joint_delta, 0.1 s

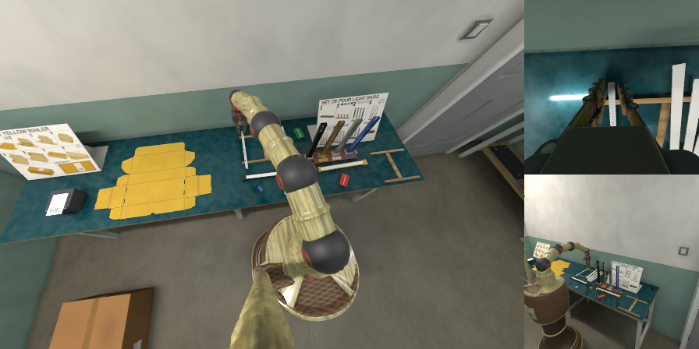R joints -14 68 20 33 -1 57 14, 836 200 779, 5 0 -100, 0 -100 0, 25. Torso joints 253. Base. Head -9 64. Camera 43 185 1722, 42 -7 -90, -15 -99 0

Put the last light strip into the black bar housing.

R500507501498501494500500 B500500500
